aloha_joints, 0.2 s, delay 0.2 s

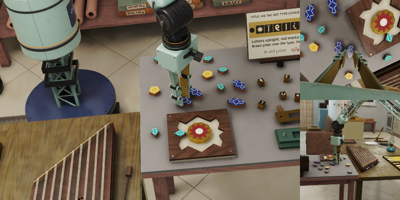R joints 50 52 86 0 42 -12, 601 -680 33, 0 0 -100, -61 -79 0, 28. Torso joints 149. Camera 600 -1916 1257, -6 71 -70, 99 -2 -11
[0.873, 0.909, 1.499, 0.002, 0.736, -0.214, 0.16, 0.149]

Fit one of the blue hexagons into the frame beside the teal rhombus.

[0.879, 0.872, 1.479, 0.001, 0.787, -0.162, 0.12, 0.149]
